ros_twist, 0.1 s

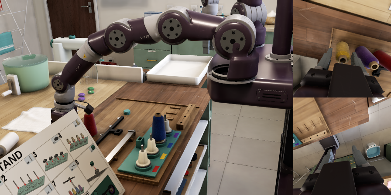R 245 -417 278, -1 1 -100, -17 -99 -1, 62. L 630 221 86, 13 1 -99, 5 -100 0, 62. Base. Camera -40 1059 650, 35 -86 -38, -93 -36 -4

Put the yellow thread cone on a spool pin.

right_twist: {linear: {x: 0.000, y: 0.000, z: 0.000}, angular: {x: 0.00, y: 0.00, z: 0.00}}
right_gripper: {position: 0.062}
left_twist: {linear: {x: 0.000, y: 0.000, z: 0.000}, angular: {x: 0.00, y: 0.00, z: 0.00}}
left_gripper: {position: 0.022}
cmd_vel: {linear: {x: 0.000, y: 0.000}, angular: {z: 0.00}}
